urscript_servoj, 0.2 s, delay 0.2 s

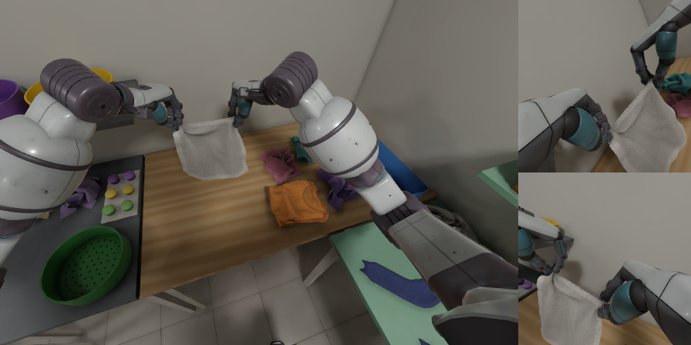R joints 55 26 -33 120 36 -83 41, 678 -2 310, 10 33 -94, 95 25 19, 0, tips 22 50 154, 32 66 155, 4 59 154. L joints 53 45 -27 124 43 -79 27, 674 185 314, 21 -7 -97, -91 34 -23, 0, tips 24 -57 152, 30 -75 153, 8 -66 156. Torso joints 526. Base. Head -7 51. Camera 156 -9 695, 62 -8 -78, -12 -99 0
servoj([0.9662, 0.4455, -0.5675, 2.0936, 0.6329, -1.4530, 0.7113]) # right
rq_move(255) # right
set_thumb([0.022, 0.050, 0.154]) # right
set_index([0.032, 0.066, 0.155]) # right
set_middle([0.004, 0.059, 0.154]) # right
servoj([0.9178, 0.7848, -0.4700, 2.1719, 0.7475, -1.3819, 0.4692]) # left
rq_move(255) # left
set_thumb([0.024, -0.057, 0.152]) # left
set_index([0.030, -0.075, 0.153]) # left
set_middle([0.008, -0.066, 0.156]) # left
set_torso([0.526])
set_base([0.000, 0.000, 0.0000])
set_head([-0.1217, 0.8939])

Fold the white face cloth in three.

servoj([0.9659, 0.4460, -0.5664, 2.0938, 0.6340, -1.4529, 0.7111]) # right
rq_move(254) # right
set_thumb([0.026, 0.087, 0.136]) # right
set_index([0.028, 0.041, 0.144]) # right
set_middle([0.007, 0.049, 0.148]) # right
servoj([0.9180, 0.7847, -0.4703, 2.1720, 0.7465, -1.3831, 0.4697]) # left
set_thumb([0.026, -0.086, 0.137]) # left
set_index([0.029, -0.058, 0.147]) # left
set_middle([0.007, -0.051, 0.148]) # left
set_base([0.000, 0.000, -0.0001])
